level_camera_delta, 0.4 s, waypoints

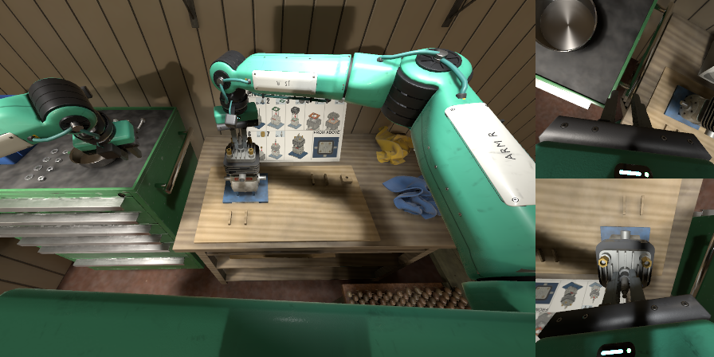R -83 397 464, 0 100 0, -98 0 -21, 15. L -378 376 396, -12 91 39, 96 0 29, 23. Base. Head 2 50. Camera 641, 0 77 64, 100 0 0

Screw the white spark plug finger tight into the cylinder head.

R500500500500524500485 L500500500 B500500500
